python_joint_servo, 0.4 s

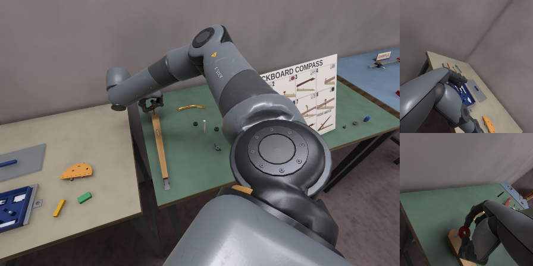R joints 80 64 -105 79 73 -84 137, 618 -463 54, 1 -3 -100, -18 -98 3, 9, tips 17 28 108, 25 63 109, 6 44 69, -13 41 61. L joints -29 25 9 143 -136 40 -110, 448 152 197, 53 -80 -30, -82 -57 7, 96, tips 17 13 122, 29 -106 123, 6 -107 125, -18 -107 121. Torso joints 619. Base. Head -55 47. Camera 96 -65 573, 39 -56 -73, -82 -57 0
right.servo_j([1.395, 1.122, -1.828, 1.387, 1.276, -1.471, 2.393])
right.gripper.move(0.009)
right.move_thumb(0.017, 0.028, 0.108)
right.move_index(0.025, 0.063, 0.109)
right.move_middle(0.006, 0.044, 0.069)
right.move_ring(-0.013, 0.041, 0.061)
left.servo_j([-0.505, 0.438, 0.149, 2.490, -2.368, 0.691, -1.928])
left.gripper.move(0.096)
left.move_thumb(0.017, 0.013, 0.122)
left.move_index(0.029, -0.106, 0.123)
left.move_middle(0.006, -0.107, 0.125)
left.move_ring(-0.018, -0.107, 0.121)
torso.move(0.619)
base.move(0.000, 0.000, 0.000)
head.move(-0.959, 0.822)

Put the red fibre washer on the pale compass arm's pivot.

right.servo_j([1.390, 1.147, -1.812, 1.395, 1.287, -1.438, 2.370])
right.gripper.move(0.005)
right.move_thumb(0.018, 0.029, 0.107)
right.move_index(0.025, 0.060, 0.108)
right.move_middle(0.006, 0.044, 0.068)
right.move_ring(-0.013, 0.041, 0.062)
left.servo_j([-0.506, 0.438, 0.149, 2.491, -2.368, 0.691, -1.928])
